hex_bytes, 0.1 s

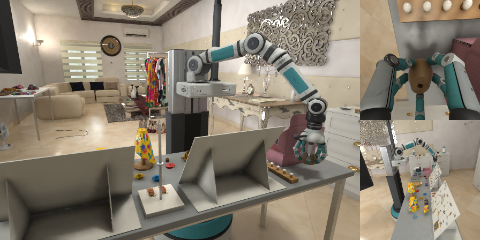R 612 412 908, 0 100 0, 58 0 82, 50, tips 0 -31 146, 34 -11 146, 18 25 146, -22 30 146, -30 -10 146. Base. Camera 493, 0 24 97, 100 -1 0

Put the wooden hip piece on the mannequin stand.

7BA7667697F48138FAC68800800800800800800800800800800800800800800800800800800
